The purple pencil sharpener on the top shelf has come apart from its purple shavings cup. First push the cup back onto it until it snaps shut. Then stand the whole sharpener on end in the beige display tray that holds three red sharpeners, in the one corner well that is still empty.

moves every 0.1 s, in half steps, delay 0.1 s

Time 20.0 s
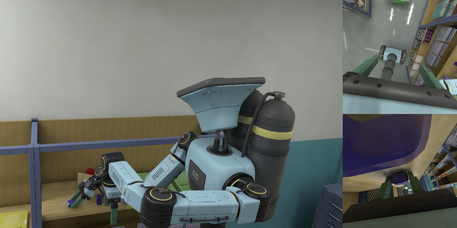C517 R396737605434571475536500407040e486695567 L461681511500600500464500593110e504629450

R498502499
R499486502504498498500
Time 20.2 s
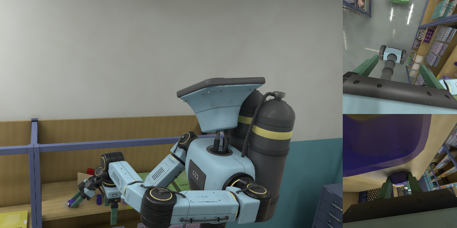C517 R396737605434571475536500407040e486695567 L461681511500600500464500593110e504629450

R501470503509496494500
R506470506513492487500
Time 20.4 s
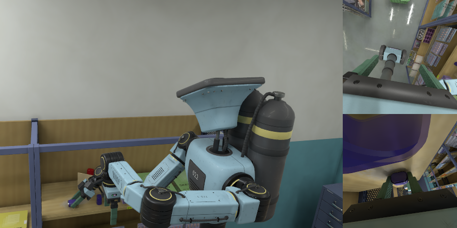C517 R395736605435572475536501407040e485694566 L461681512500600500464500593110e504629450

R509484508516490482500
R509494513521488478500
